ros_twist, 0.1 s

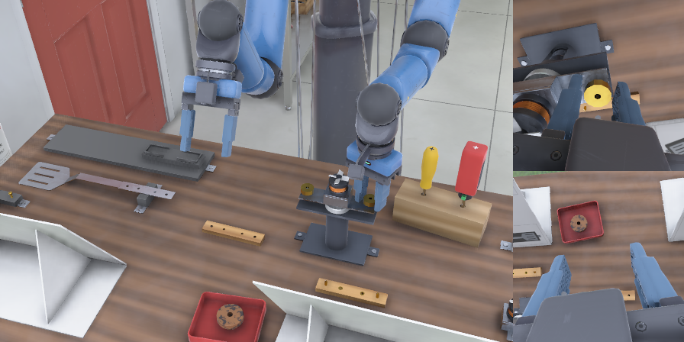R 540 -428 320, 51 -24 -82, -39 -92 3, 66. L 554 -118 151, 0 0 -100, 76 65 0, 35. Base. Camera 1454 -437 1009, -77 8 -64, 15 99 -5

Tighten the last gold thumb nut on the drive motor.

right_twist: {linear: {x: 0.000, y: 0.000, z: 0.000}, angular: {x: 0.00, y: 0.00, z: 0.00}}
right_gripper: {position: 0.066}
left_twist: {linear: {x: 0.000, y: 0.000, z: 0.000}, angular: {x: 0.00, y: 0.00, z: 0.00}}
left_gripper: {position: 0.019}
cmd_vel: {linear: {x: 0.000, y: 0.000}, angular: {z: 0.00}}
